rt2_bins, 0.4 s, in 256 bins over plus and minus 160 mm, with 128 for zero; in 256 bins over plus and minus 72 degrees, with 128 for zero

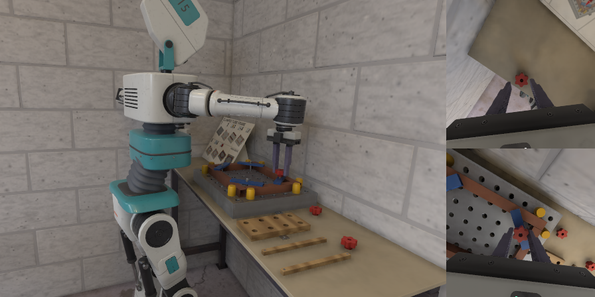R 449 -265 122, 0 0 -100, 18 -98 0, 41. L 309 417 52, -1 0 -100, 57 -82 0, 52. Base. Camera -353 -1058 424, 54 82 -19, 84 -54 3

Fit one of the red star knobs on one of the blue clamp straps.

0 128 128 125 128 128 84 193 128 128 128 128 128 128 152 128 128 128
